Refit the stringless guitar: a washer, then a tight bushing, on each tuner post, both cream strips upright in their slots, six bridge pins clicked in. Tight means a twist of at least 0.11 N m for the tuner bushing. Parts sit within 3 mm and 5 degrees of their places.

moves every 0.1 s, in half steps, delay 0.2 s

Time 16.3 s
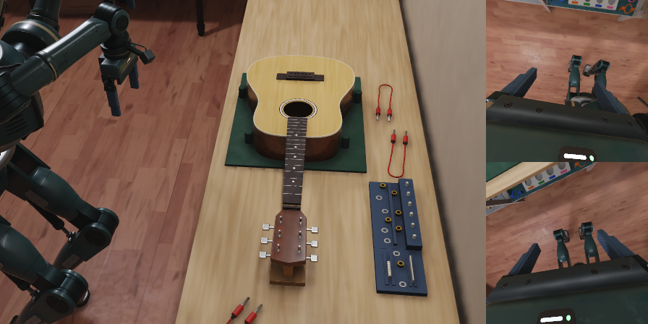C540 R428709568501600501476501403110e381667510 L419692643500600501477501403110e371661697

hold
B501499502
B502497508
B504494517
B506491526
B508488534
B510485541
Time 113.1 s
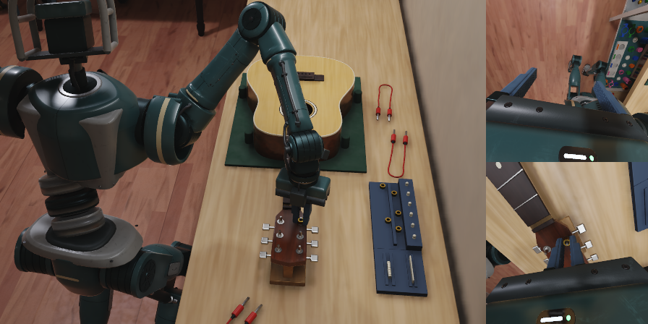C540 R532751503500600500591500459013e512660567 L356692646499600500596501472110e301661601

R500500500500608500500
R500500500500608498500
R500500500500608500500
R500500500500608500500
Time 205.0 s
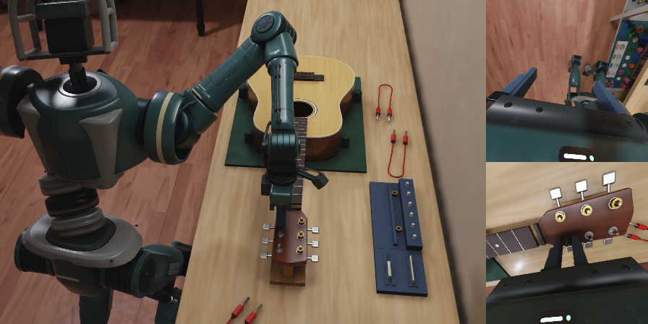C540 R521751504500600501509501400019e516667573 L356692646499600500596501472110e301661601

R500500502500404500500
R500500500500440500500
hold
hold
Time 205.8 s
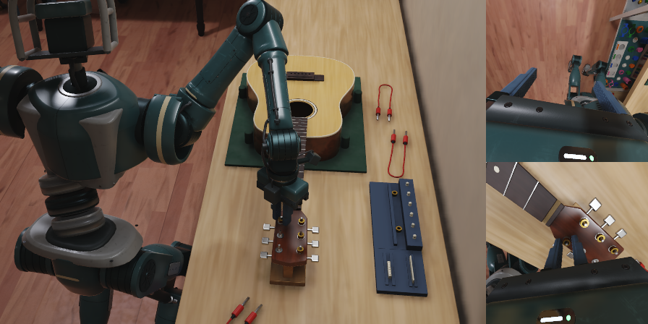C540 R521750504500600500574500433019e510659569 L356692646499600500596501472110e301661601

hold
R500500500500508500500
R500500500500544500500
R500500500500582500500
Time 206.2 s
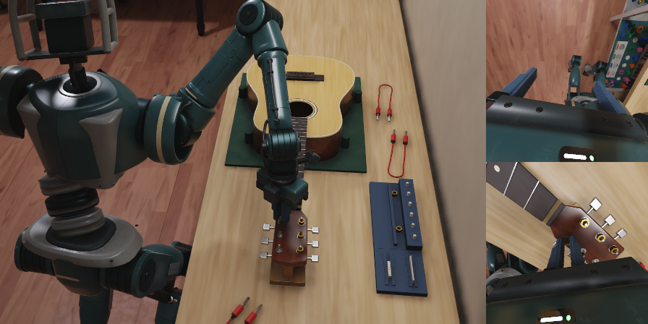C540 R521750504500600500574500432013e510659569 L356692646499600500596501472110e301661601

R500500500500600500500
R500500500500604500500
R500500500500604500500
R500500500500602500500e523536512
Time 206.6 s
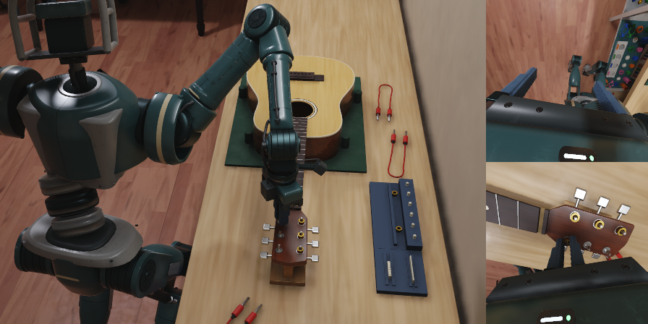C540 R521750504500600500521500402013e517668574 L356692646499600500596501472110e301661601

R502500500500602500500
R502500500500604500500
R502500500500604498500
R502500500500602498500
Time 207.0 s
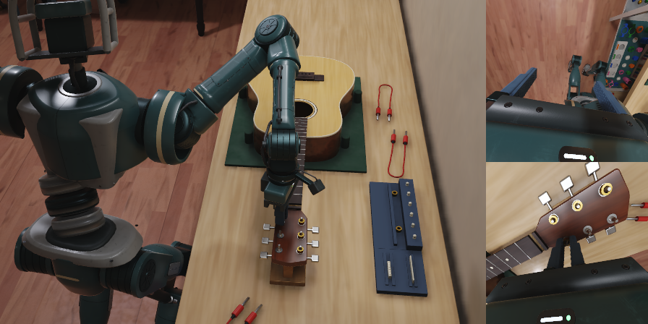C540 R521751504499600500446500416013e522677577 L356692646499600500596501472110e301661601

R502500500500602498500
R502500500500604500500
R502500500500604498500
R502500500500604498500
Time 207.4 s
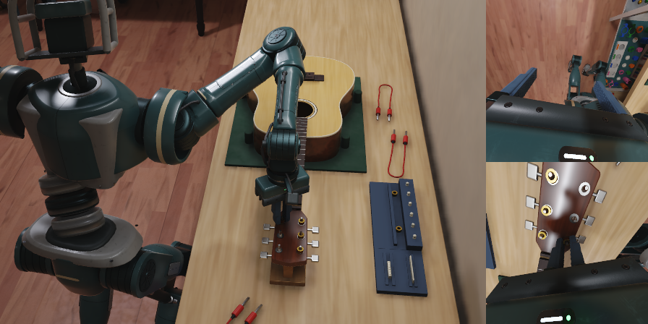C540 R521751504500600500402500478013e526685579 L356692646499600500596501472110e301661601

R502500500500604498500
R502500500500602498500
R502500500500602498500
R502500500500604498500
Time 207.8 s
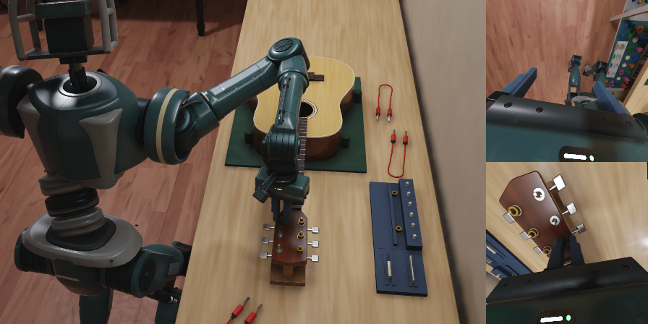C540 R521751504500600500416500554013e528692579 L356692646499600500596501472110e301661601

R502500500500604500500
R502500500500604500500
R502500500500604498500
R502500500500602498500
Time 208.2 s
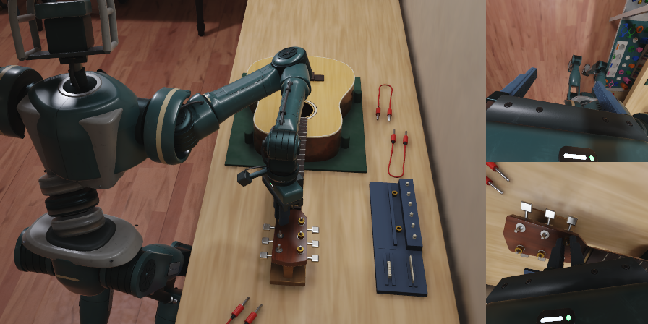C540 R521751504500600500478500598013e530697579 L356692646499600500596501472110e301661601

R502500500500602498500
R502500500500604500500
R502500500500604500500
R502500500500596498500
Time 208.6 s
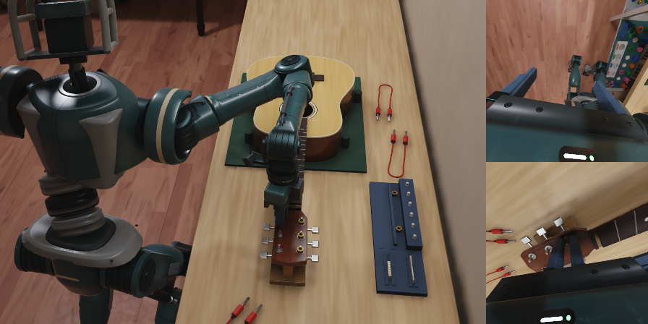C540 R521751504500600500545500589013e531701578 L356692646499600500596501472110e301661601

R502500500500560498500
hold
R502500500500502500500
hold
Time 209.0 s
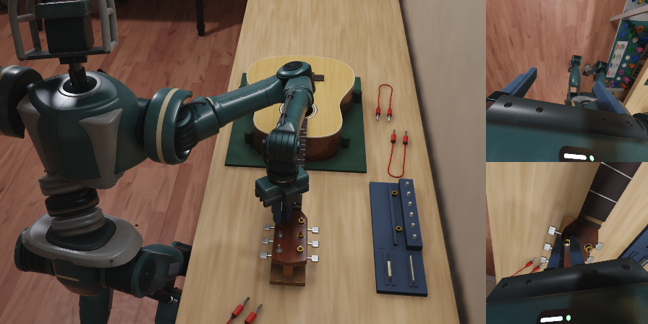C540 R521751504500600500590500543013e532705578 L356692646499600500596501472110e301661601

hold
R502500500500498500510
R502500500500498500507
hold
hold
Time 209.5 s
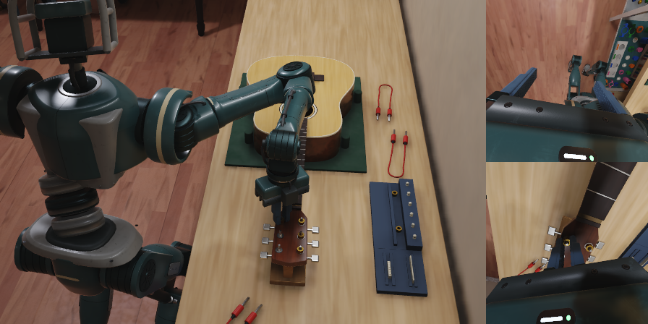C540 R521751504500600500590500543017e532705578 L356692646499600500596501472110e301661601

R498500500500492500500
R500500500500454500500
R500500500500412500500
R500500500498394500500
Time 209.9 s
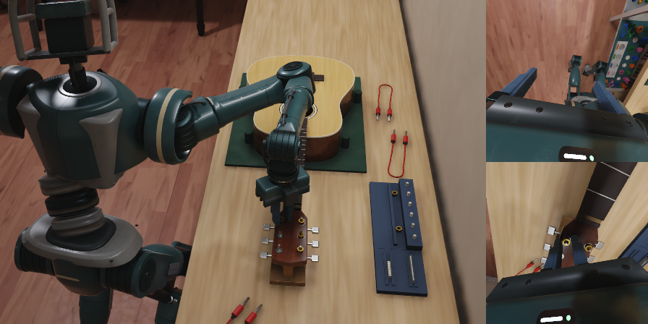C540 R521751504500600500587500549020e532704578 L356692646499600500596501472110e301661601

R500500500498390500500
R500500500500390500500
R500500500500390502500
R500500500500390500500
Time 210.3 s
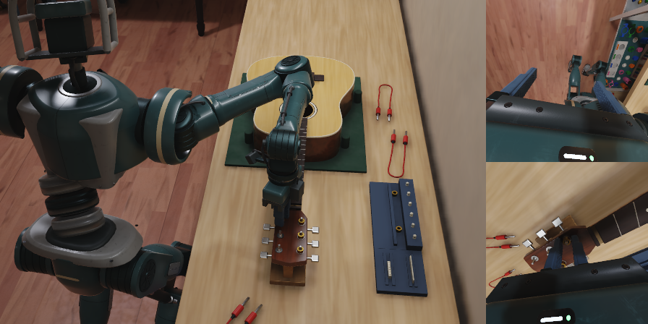C540 R521751504500600500526500597020e531699579 L356692646499600500596501472110e301661601

R500498500500390500500
R498500500500390500500
R500500500500390500500e488464502
R500500500500390500500
